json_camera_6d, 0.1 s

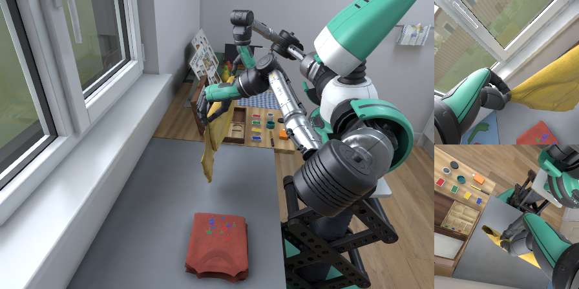R 73 -261 1134, -52 62 59, 81 58 10, 0, tips 14 36 124, 21 48 125, 8 50 126, -12 47 122, -28 49 109. L -22 -74 820, -31 77 56, 92 39 -4, 0, tips 15 -44 121, 16 -58 126, 5 -57 126, -12 -50 122, -28 -52 109. Base. Camera 783, 4 -83 -56
{"right": {"position": [0.073, -0.261, 1.134], "rotation": [0.284, -0.531, 0.798, 0.808, 0.581, 0.098], "gripper": 0.000, "thumb": [0.014, 0.036, 0.124], "index": [0.021, 0.048, 0.125], "middle": [0.008, 0.050, 0.126], "ring": [-0.012, 0.047, 0.122], "little": [-0.028, 0.049, 0.109]}, "left": {"position": [-0.022, -0.074, 0.820], "rotation": [0.250, -0.505, 0.826, 0.918, 0.395, -0.036], "gripper": 0.000, "thumb": [0.015, -0.044, 0.121], "index": [0.016, -0.058, 0.126], "middle": [0.005, -0.057, 0.126], "ring": [-0.012, -0.050, 0.122], "little": [-0.028, -0.052, 0.109]}, "base": [0.000, 0.000, 0.000]}

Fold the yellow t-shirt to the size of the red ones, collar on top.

{"right": {"position": [0.073, -0.269, 1.135], "rotation": [0.234, -0.541, 0.808, 0.805, 0.574, 0.151], "gripper": 0.000, "thumb": [0.019, 0.069, 0.108], "index": [0.019, 0.030, 0.115], "middle": [0.005, 0.039, 0.120], "ring": [-0.012, 0.047, 0.122], "little": [-0.028, 0.049, 0.109]}, "left": {"position": [-0.011, -0.072, 0.820], "rotation": [0.225, -0.519, 0.825, 0.923, 0.384, -0.010], "gripper": 0.000, "thumb": [0.019, -0.070, 0.108], "index": [0.020, -0.037, 0.117], "middle": [0.004, -0.046, 0.121], "ring": [-0.012, -0.051, 0.122], "little": [-0.028, -0.053, 0.109]}, "base": [0.000, 0.000, 0.000]}
